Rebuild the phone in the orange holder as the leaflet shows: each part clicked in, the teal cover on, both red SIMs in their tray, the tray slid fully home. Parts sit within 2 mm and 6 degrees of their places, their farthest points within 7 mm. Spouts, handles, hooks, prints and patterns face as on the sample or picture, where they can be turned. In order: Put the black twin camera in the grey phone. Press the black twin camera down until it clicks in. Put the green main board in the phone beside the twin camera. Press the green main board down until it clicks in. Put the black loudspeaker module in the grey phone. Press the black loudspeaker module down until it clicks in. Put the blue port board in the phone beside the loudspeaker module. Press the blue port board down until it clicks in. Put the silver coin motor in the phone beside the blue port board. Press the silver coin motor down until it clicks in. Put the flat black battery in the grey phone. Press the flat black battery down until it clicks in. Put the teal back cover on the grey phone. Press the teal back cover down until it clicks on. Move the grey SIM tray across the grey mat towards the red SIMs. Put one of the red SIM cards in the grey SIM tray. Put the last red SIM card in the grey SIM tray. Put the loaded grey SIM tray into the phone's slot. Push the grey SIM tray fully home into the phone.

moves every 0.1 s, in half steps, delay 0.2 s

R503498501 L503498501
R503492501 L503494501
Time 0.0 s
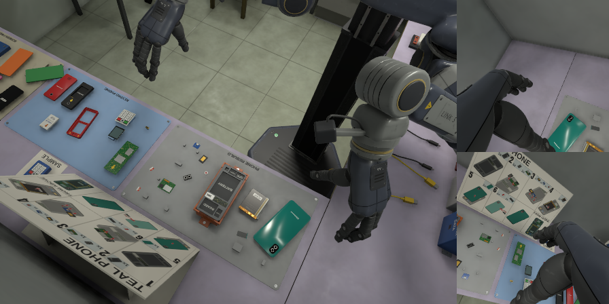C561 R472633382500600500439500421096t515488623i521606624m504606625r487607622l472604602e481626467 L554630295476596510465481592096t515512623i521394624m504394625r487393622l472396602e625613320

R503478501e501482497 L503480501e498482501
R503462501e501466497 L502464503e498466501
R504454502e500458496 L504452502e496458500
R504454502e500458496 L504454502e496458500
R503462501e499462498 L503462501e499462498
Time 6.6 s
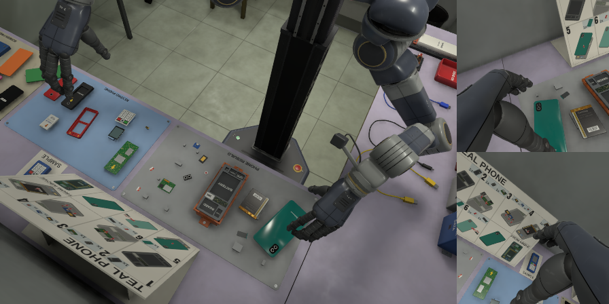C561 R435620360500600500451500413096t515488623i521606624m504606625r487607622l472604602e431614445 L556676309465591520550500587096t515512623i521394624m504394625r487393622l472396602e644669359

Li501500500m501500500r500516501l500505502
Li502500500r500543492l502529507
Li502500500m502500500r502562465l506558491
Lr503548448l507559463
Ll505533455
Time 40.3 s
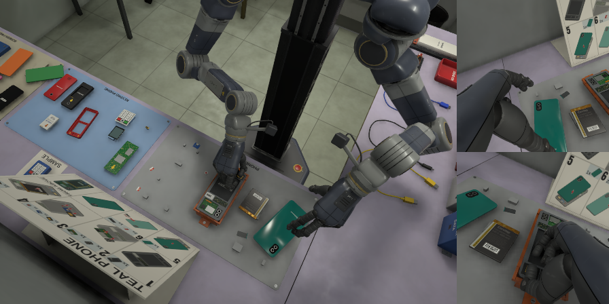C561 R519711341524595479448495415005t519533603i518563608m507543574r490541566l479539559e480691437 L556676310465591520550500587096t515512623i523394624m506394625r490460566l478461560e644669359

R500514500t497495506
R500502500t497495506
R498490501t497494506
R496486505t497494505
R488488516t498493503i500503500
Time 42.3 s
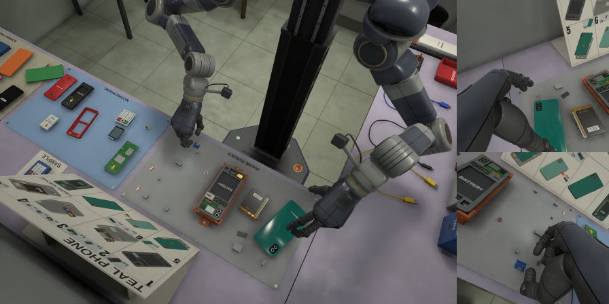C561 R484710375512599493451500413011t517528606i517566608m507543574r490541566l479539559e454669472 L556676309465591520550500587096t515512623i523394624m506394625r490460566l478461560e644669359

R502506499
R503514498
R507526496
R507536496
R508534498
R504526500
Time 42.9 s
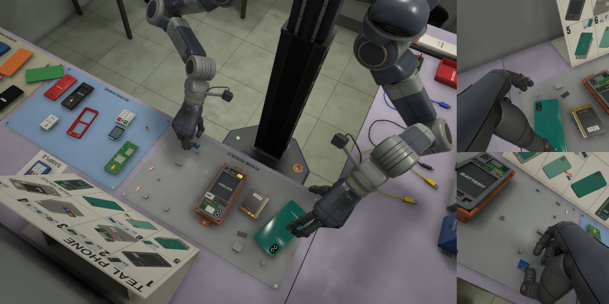C561 R485713375512599493451500413011t517528606i517566608m507543574r490541566l479539559e455670471 L556676309465591520550500587096t515512623i523394624m506394625r490460566l478461560e644669359

R503516501
R500508500
hold
hold
Rt500504501i500496501
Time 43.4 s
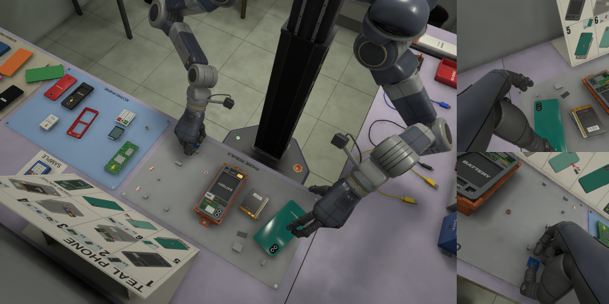C561 R486719374512599493451500413011t517528606i517566607m507543574r490541566l479539559e456671471 L556676309465591520550500587096t515512623i523394624m506394625r490460566l478461560e644669359

hold
Rt500504500i500495500
Rt500503500i500495500
Ri500495500
Rt500500501i500499500
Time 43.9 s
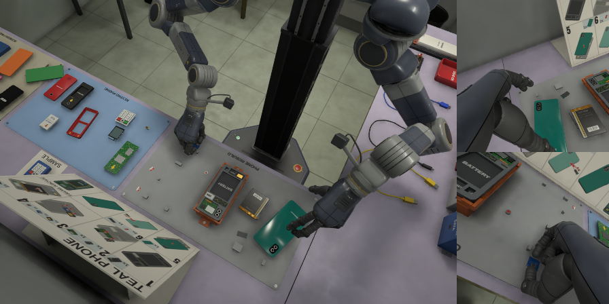C561 R486719374512599493451500413006t517531606i518561608m507543574r490541566l479539559e456671471 L556676309465591520550500587096t515512623i523394624m506394625r490460566l478461560e644669359

Rt500500499i500498499m500500499r500500499
Rm500500497r500500497l500500498
Rt500502499i500496499
Rm500500497r500500497l501500497
Rm500500497r499500497
hold
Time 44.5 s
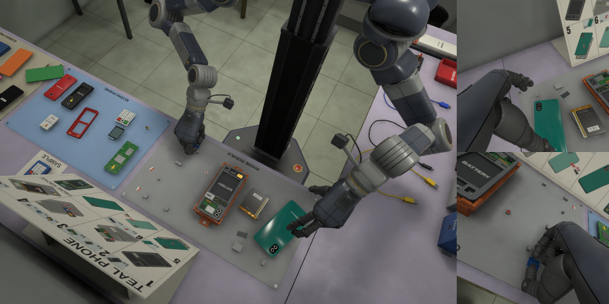C561 R486719374512599493451500413005t518532606i518560608m507543571r490541563l478539557e456671471 L556676309465591520550500587096t515512623i523394624m506394625r490460566l478461560e644669359

Ri501496499m500501498r500501498l500501498
hold
R502500503t500501499
R504496502
R509482495i500497498r500500501l500500501
R515464486i500497498m500500501
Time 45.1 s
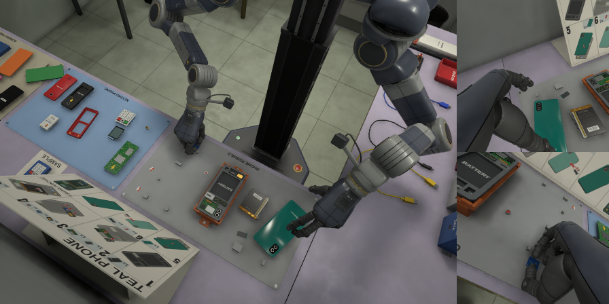C561 R486719374512599493450500413005t518532606i518560608m507544568r490542560l479540554e456671471 L556676309465591520550500587096t515512623i523394624m506394625r490460566l478461560e644669359

R527450475
R538444466
R552450454
R561466446
R567486440e553542400
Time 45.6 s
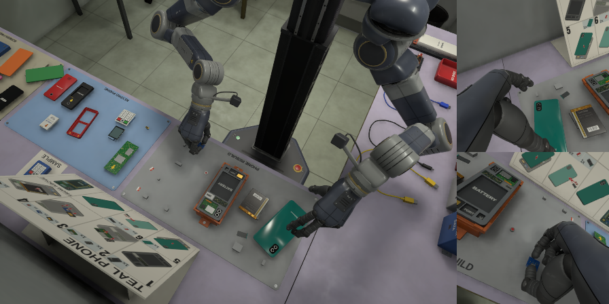C561 R491709368512599493451500413005t518532606i518560608m507544569r490542561l478540555e459678461 L556676309465591520550500587096t515512623i523394624m506394625r490460566l478461560e644669359

R571502438e544526405
R566514443498500501500e533512418
R556518453
R539516468498500501500
R524510481
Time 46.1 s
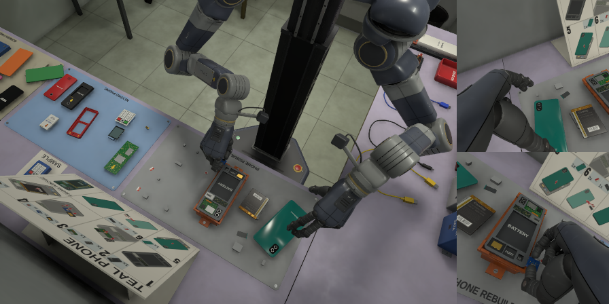C561 R509706352512599494450501413005t518532606i518560608m507544569r490542561l478540555e471687435 L556676309465591520550500587096t515512623i523394624m506394625r490460566l478461560e644669359

R511504491t499500500m500500501r500499501
hold
hold
Rl501500501
hold
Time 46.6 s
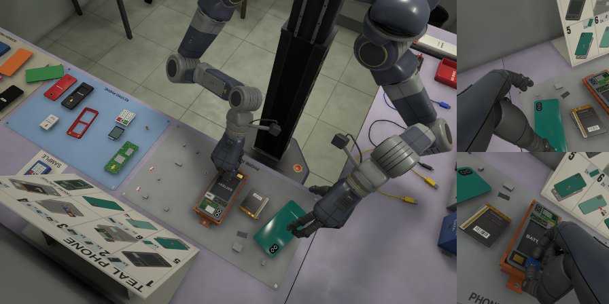C561 R515709347511599494450500413005t518532607i518560608m507544569r490541562l478540555e473687428 L556676309465591520550500587096t515512623i523394624m506394625r490460566l478461560e644669359

R499502503
R498504504499498498500i500498499
R498504504m500500501
R500502504i500499499
Ri500499500
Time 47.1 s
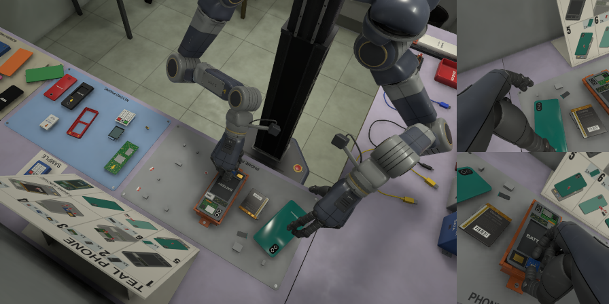C561 R514709347512599493451500413005t517531607i518559608m507544569r491541562l479540556e473687430 L556676309465591520550500587096t515512623i523394624m506394625r490460566l478461560e644669359

Rt500499500i500501500m500500499
Rt500497500i500502500
Ri500503500
Rt500499500i499503500m500500502r500500502l500499501
Rt500501500m500500504l500500502
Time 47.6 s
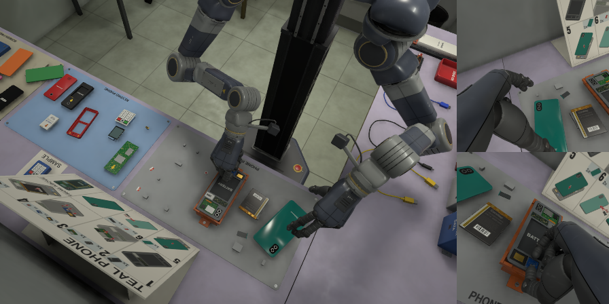C561 R515710347512599493451500413006t517531607i518560608m507544569r491541562l479540556e473688430 L556676309465591520550500587096t515512623i523394624m506394625r490460566l478461560e644669359

Rl500500502
Rr500500502l500500502
Rm499500502
hold
Rr499500501l500499501
R499494503
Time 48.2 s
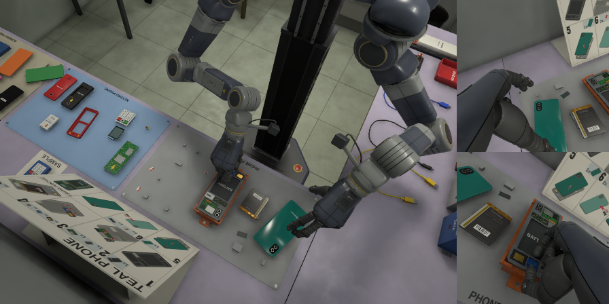C561 R515710347512599493451500413008t517530607i518563608m506544574r491540565l479540559e473688430 L556676309465591520550500587096t515512623i523394624m506394625r490460566l478461560e644669359

R498490501499500498500r500500501
R496490498493500492500
R493494495486500487500
R492500493482500485500
R494504494482500485500
R496506498490500490500
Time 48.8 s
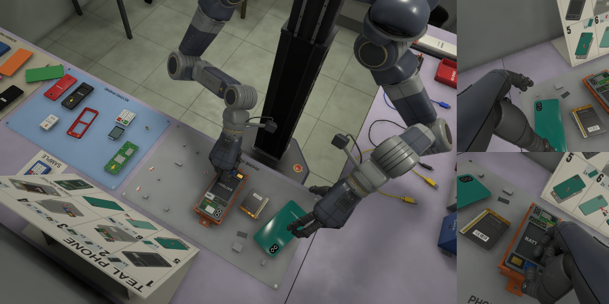C561 R514708346517598488451498413008t517530607i518564608m506544574r490540566l479539560e474688434 L556676309465591520550500587096t515512623i523394624m506394625r490460566l478461560e644669359

R498508501
R500514500499500498500
R501518502
R499518503
R498520501
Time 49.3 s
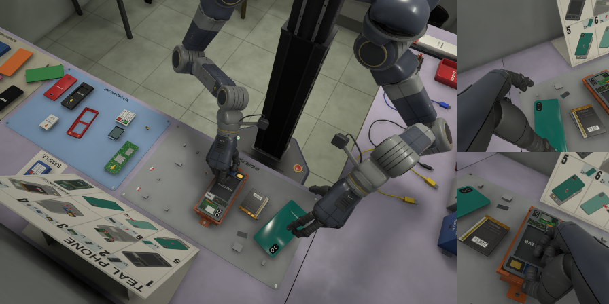C561 R514710344525595480451495413008t517530606i518564608m506544574r490540566l479539560e476690442 L556676309465591520550500587096t515512623i523394624m506394625r490460566l478461560e644669359

hold
Rt499497504
R499516498501500502500
Rt499496506
R499514498t498496505
R497502499t498496506e493498492
R497490499t498495506e493496488
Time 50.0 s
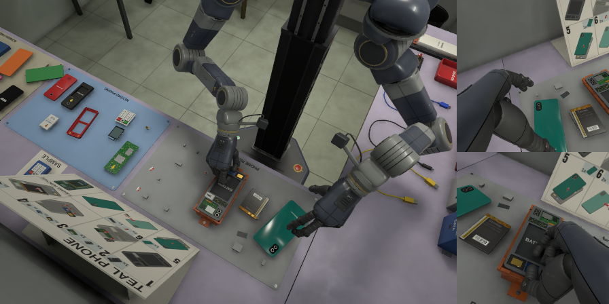C561 R514711345525595480451495413006t518532603i518564608m506544574r490540566l479539560e476690443 L556676310465591520550500587096t515512623i523394624m506394625r490460566l478461560e644669359

R494486501502498503500t498495505
R487486505503494505500t499499501i500499500
R466488513506486510500t500503498
R445492516511480515500t501504497
R432498519513476518500
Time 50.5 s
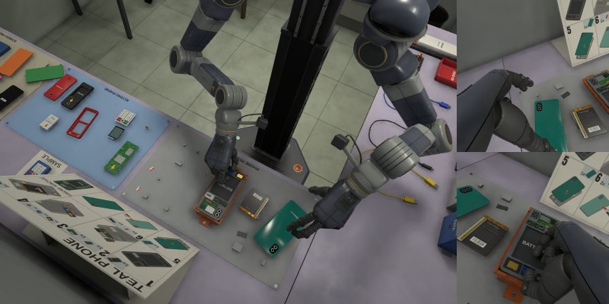C561 R512708345524596483453495412011t517528610i518563608m506544574r490540566l479539560e473689441 L556676309465591520550500587096t515512623i523394624m506394625r490460566l478461560e644669359

R429504518514474520500
R445506516509480516500e452466509
R467506510506486510500
R485504506
hold
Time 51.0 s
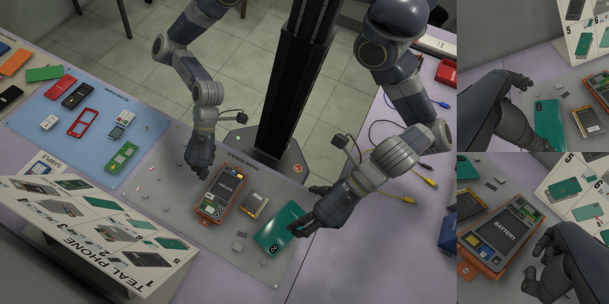C561 R495708349511599496472499404007t517531607i518563608m506544574r490540566l479539560e460681443 L556676309465591520550500587096t515512623i523394624m506394625r490460566l478461560e644669359

R499500503
hold
R501500502
R501506502
R501514502
R501526502
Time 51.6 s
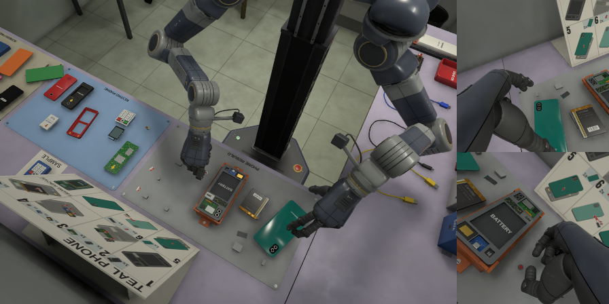C561 R493709350509600498475500403007t517531607i518563608m506544574r490540566l479539560e458679443 L556676309465591520550500587096t515512623i523394624m506394625r490460566l478461560e644669359

R503534501
R504534502
R501526502
R501516502
R501506502
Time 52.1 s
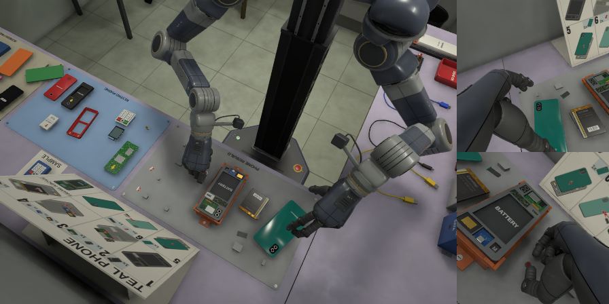C561 R494716350509600498475500403007t517531607i518563608m506544574r490540566l479539560e460681446 L556676309465591520550500587096t515512623i523394624m506394625r490460566l478461560e644669359

hold
R499500503
Rt500502500i501495500
Rt500503500
Ri501494500
Rt500503500i500494500
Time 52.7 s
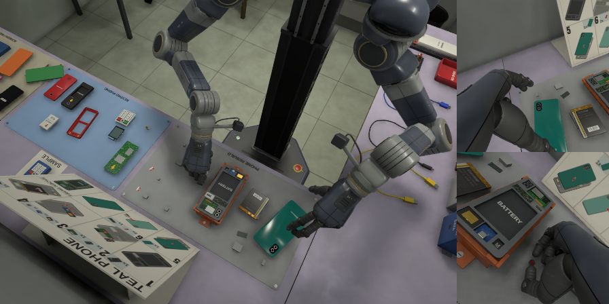C561 R494719350509600498475500403006t517532607i518562608m506544574r490540566l479539560e461682446 L556676309465591520550500587096t515512623i523394624m506394625r490460566l478461560e644669359

Ri500495500
Rt500503499i500494499
Rt500499498i500498498
Rt501501497i501497497m500500497r500500497l501501498
Rt501502498l501500497
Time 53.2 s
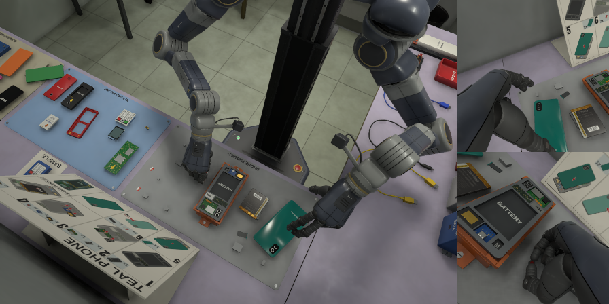C561 R494718350509600498475500403000t517535607i518555609m506544574r490540566l479539560e461682446 L556676309465591520550500587096t515512623i523394624m506394625r490460566l478461560e644669359

Rt501503499i501497499m500500497
Rt500502500i500498500m500500497r500500497l500500497
Rm500500497
hold
Rr499501499l500501499
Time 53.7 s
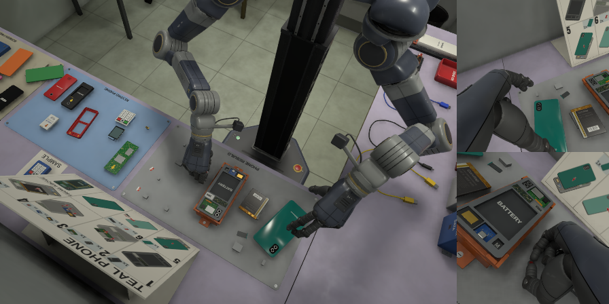C561 R494718350509600498475500403000t518534606i519555608m506544571r490540563l479539557e461682446 L556676309465591520550500587096t515512623i523394624m506394625r490460566l478461560e644669359

R501496502
R501490502
R505474501t500503499i501497499
R515460503
R533452502t500502499
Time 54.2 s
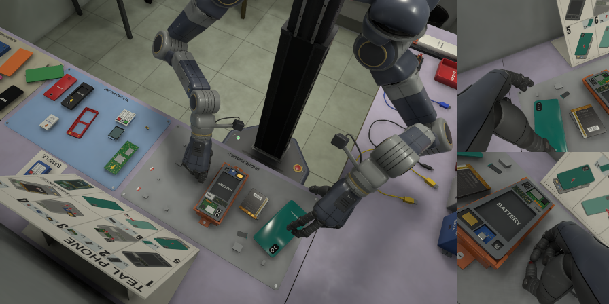C561 R494717350509600498475500403000t518534606i519554608m506544568r490541561l478540555e461682446 L556676309465591520550500587096t515512623i523394624m506394625r490460566l478461560e644669359

R548450502e502498455
R555466503l500500501e506500455
R552488502m500500501r500500501
R539504500500498500500
R522510501
